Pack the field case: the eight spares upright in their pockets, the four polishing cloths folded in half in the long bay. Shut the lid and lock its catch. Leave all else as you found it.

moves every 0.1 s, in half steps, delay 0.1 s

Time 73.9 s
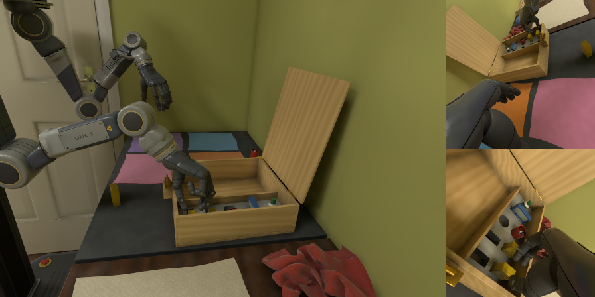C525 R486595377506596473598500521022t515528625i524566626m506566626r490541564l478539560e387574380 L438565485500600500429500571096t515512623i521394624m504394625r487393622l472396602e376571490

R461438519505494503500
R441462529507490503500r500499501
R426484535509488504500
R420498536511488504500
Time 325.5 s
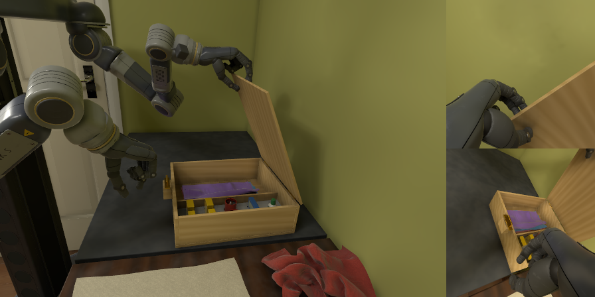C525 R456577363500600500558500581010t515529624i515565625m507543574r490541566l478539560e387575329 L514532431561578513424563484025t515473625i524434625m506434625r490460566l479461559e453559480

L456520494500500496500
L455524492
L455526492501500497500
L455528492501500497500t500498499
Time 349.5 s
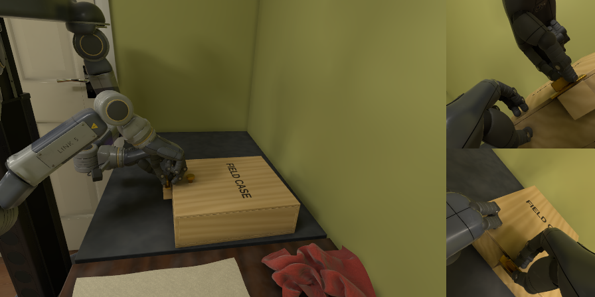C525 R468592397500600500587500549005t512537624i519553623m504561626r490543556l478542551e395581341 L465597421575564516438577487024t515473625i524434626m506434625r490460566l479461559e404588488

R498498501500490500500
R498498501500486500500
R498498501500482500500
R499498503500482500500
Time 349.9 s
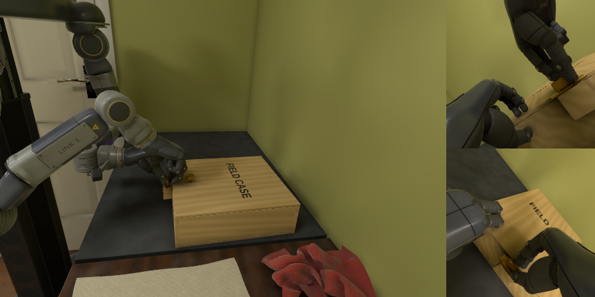C525 R468592397500600500583500556005t513537624i519554623m504561626r490543556l478542551e396581340 L465597421576563516438577487024t515473625i524433626m507434626r490460566l479461559e404588488

R499498503502482499500
R498498501502480499500
R498498501500480500500
R499498503500482500500 Lm499506498
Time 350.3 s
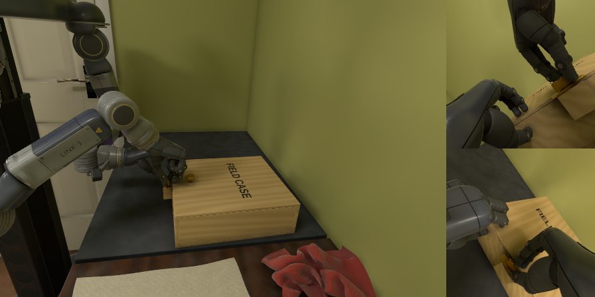C525 R468592397500600500574500567005t513537625i519554623m504561626r490543556l478542551e397579337 L465597421576563516438577487024t515473625i524433626m507434626r490460566l479461559e404588488

R499498503500482500500
R498498501500480500500e511486483
R499498503500480500500 Lm500506497
R499498503500486500500
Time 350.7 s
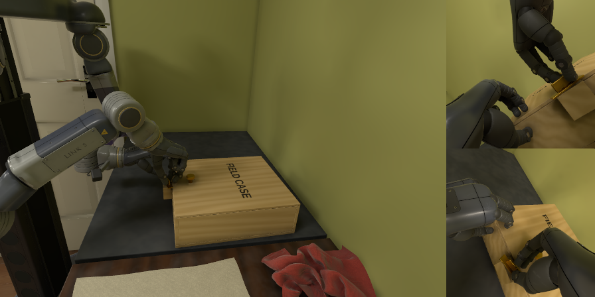C525 R468592397500600500564500577005t513537625i519554623m504561626r490543556l478542551e400577334 L465597421576564516438577487024t515473625i523433626m506434626r490460566l479461559e404588488

R498498501500490500500
hold
hold
hold
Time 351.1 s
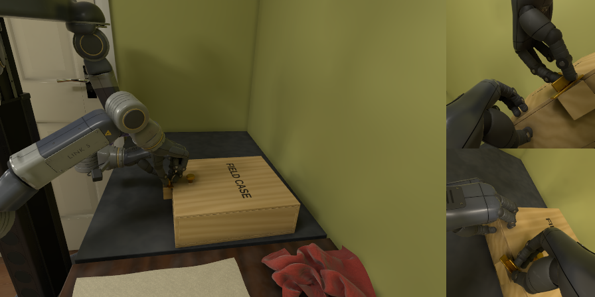C525 R468592398500600500560500580005t513537625i519554623m504561626r490543556l478542551e401575333 L465597421575564516438577487024t515473625i524433626m506433625r490460566l479461559e404588488

R498500501500494500500
R498498501500488500500 Li500501500
R498498501500482500500 Lm500507499
R499500503499478498500
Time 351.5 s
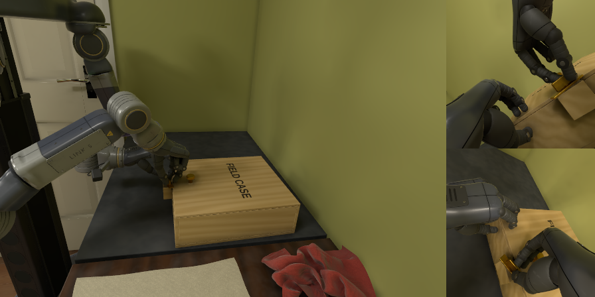C525 R468592398500600500555500583005t513537625i519554623m504561626r490543556l478542551e402575332 L465598421575564516438577487024t515473625i524433626m506433625r490460566l479461559e404588488

R499498503502476499500
R498498501502476499500 Lm500506498
R498500501500476500500
R499498503500476500500 Li501501499
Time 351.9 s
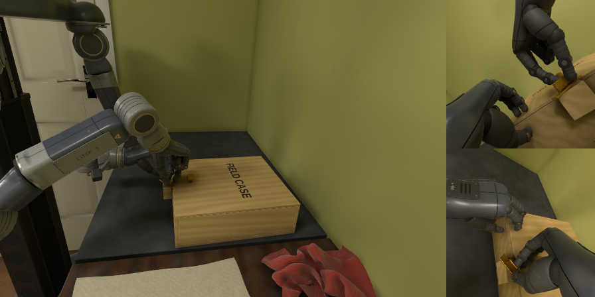C525 R468592398500600500540500592005t513537625i519554623m504561626r490543556l478542551e405573331 L465597421576563516438577487024t515473625i524434626m506434625r490460566l479461559e404588488

R498498501500476500500
R496498502500476500500
R496498502500476500500
R498500501500476500500 Li499500500
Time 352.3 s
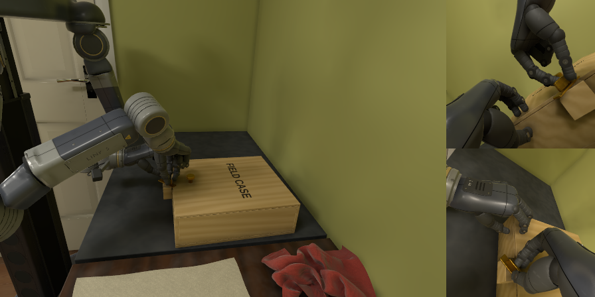C525 R468592398500600500523500597005t513537625i519554623m504561626r490543556l478542551e409570329 L465597421576564516438577487024t515473625i525434625m506434625r490460566l479461559e404588488

R498498501500476500500e523484492
R496498502500476500500
R496500502500476500500
R498498501500476500500
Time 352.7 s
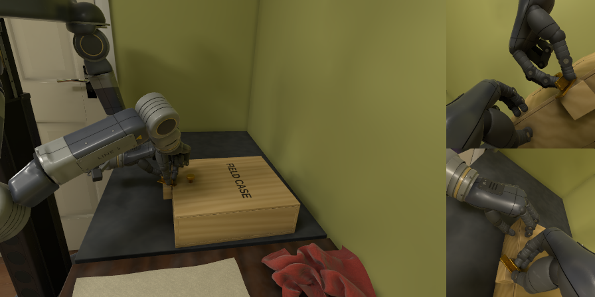C525 R468592398500600500505500600005t513537625i519554623m504561626r490543556l478542551e413567328 L465597421576564516438577487024t515473625i524434625m506434625r490460566l479461559e404588488

R498498501500476500500 Li500500501
R496498502500476500500
R496498502500476500500
R498498501500476500500
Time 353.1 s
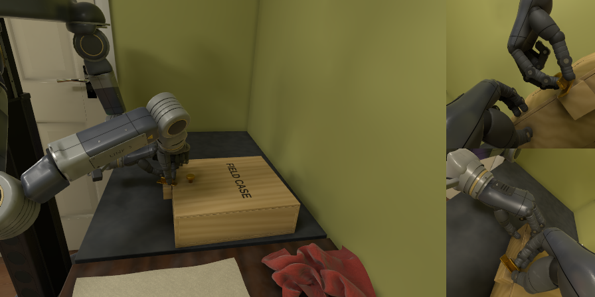C525 R468592399500600500487500599005t513537625i519554623m504561626r490543556l478542551e417565328 L465597421575564516438577487024t515473625i524434626m506434625r490460566l479461559e404588488

R498498501500478500500
R496498502500478500500
R498498501500476500500
R498498501500476500500e523482501
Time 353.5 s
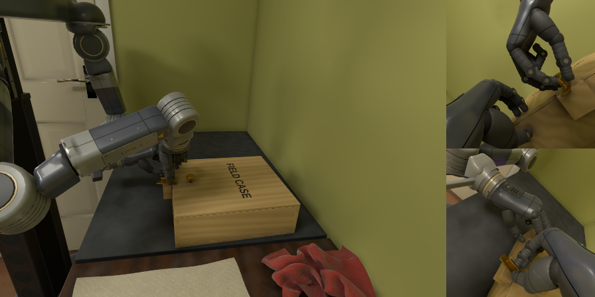C525 R468592399501600500470500596005t514537625i519554623m504561626r490543556l478542551e422562329 L465597421575564516438577487024t515473625i524434626m506434625r490460566l479461559e404588488

R496500502500476500500 Li500500499
R496498502500476500500
R498498501501480502500
R497498499501486502500
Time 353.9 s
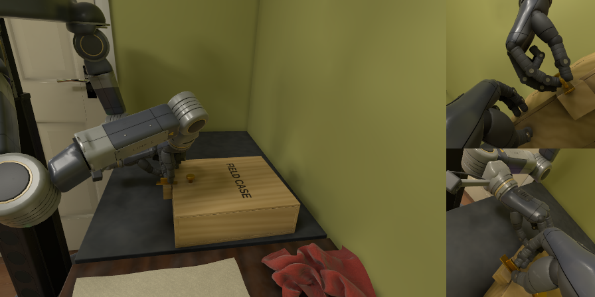C525 R468592399500600500454500589005t514537625i519554623m504561626r490543556l478542551e426559330 L465597421576564516438577487024t515473625i524433625m506434625r490460566l479461559e404588488

hold
hold
R497498499500494500500 Lm499506499
R498498501500488500500
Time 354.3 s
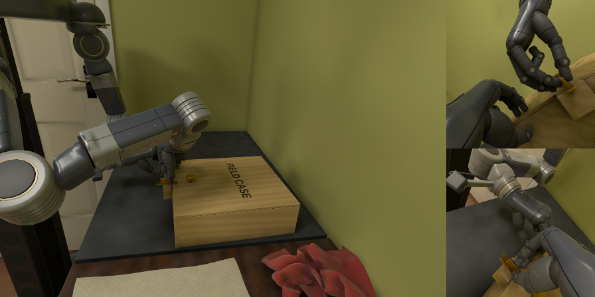C525 R468592399500600501450499587005t514537625i519554623m504561626r490543556l478542551e428558331 L465597421575564516438577487024t515473625i524433625m506434625r490460566l479461559e404588488

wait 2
Rt501515495i501486493
Rt500505499i500495498 Lm500506498
R497498499t500499500i499501500m500501500
Rt499498500i498502500m500503500
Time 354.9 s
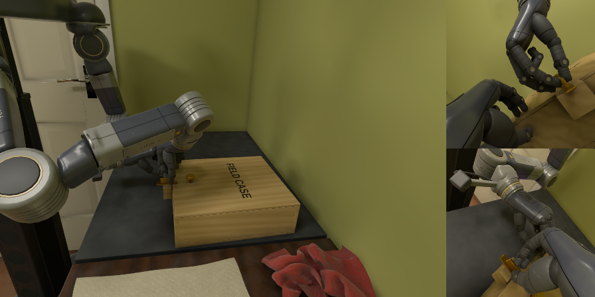C525 R468592399500600501446499584006t514536625i521555623m504561626r490543556l478542551e429558332 L465597421576564516438577487024t515473625i524433625m506433626r490460566l479461559e404588488

Rt500497500i499503500m500504500
R498500501t500496500i500503500m500505500 Lm500506498
Rt501492499i501510501r500498503l500498504
Ri503509502m501502500r500497504l500499503
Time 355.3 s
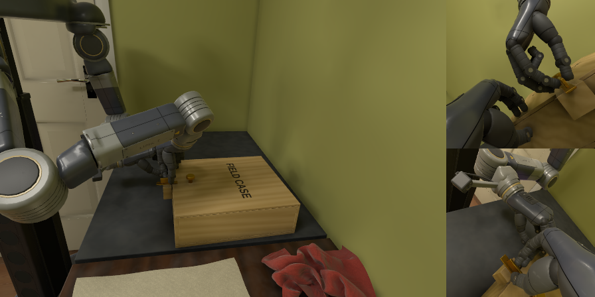C525 R468591399500600501446499584013t514533625i519558623m504565626r490543556l478542551e429558331 L465597421576564516438577487024t515473625i524433625m506433625r490460566l479461559e404588488

Rt501496500i503506502m502500500r500499505l501498506
Ri503501501m502500499r500499503 Lm501506498
Rl500500503
Ri502500500r500500502l500500502
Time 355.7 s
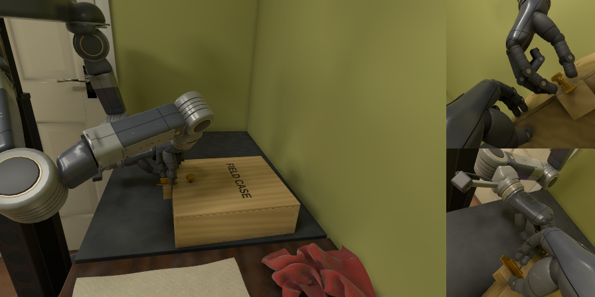C525 R468592399500600501446499584024t515527625i522566625m506566626r490541561l478539556e429558332 L465597421576564516438577487024t515473625i524433625m506433625r490460566l479461559e404588488

Ri501500500r500500502l500500502
Lm499506498
Rr500500502
Rr500500502l501500501
Rr500500502
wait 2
R498484501 L494488501
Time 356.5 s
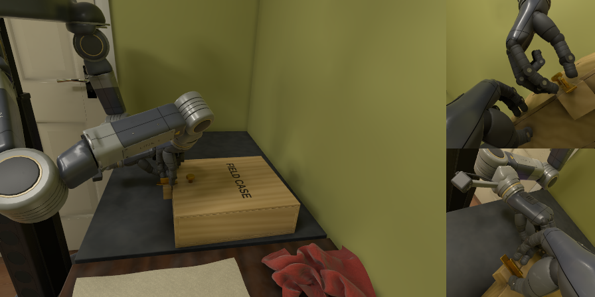C525 R468592399500600501446499584024t515527625i524566625m506567625r490540565l479539560e429558332 L465597421575564516438577487024t515473625i524433625m506433625r490460566l479461559e404588488

R498470501 L488472499499500503500
R498466501 L484464499499500503500m500501500
R496468502 L482466500499500503500m500496502
R498480501 L488480499m500495502
